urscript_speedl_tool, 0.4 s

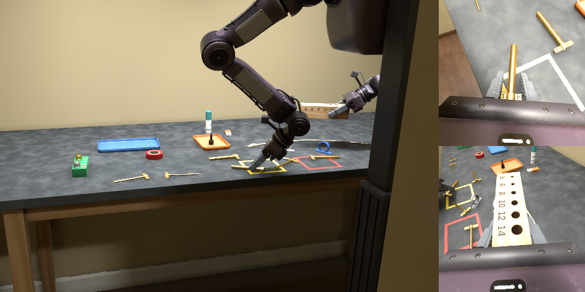R 437 402 1705, -84 53 6, 7 0 100, 50. L 126 522 1424, -64 75 17, 25 0 97, 30. Base. Camera 543, 1 31 95, 100 -2 0

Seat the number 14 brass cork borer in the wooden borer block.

speedl(in_tool([0.000, 0.000, 0.000, 0.00, 0.00, 0.00]), a=5) # right
rq_move(163) # right
speedl(in_tool([-0.006, 0.000, 0.009, 0.00, 0.00, 0.00]), a=5) # left
rq_move(255) # left
set_base([0.000, 0.000, 0.000])
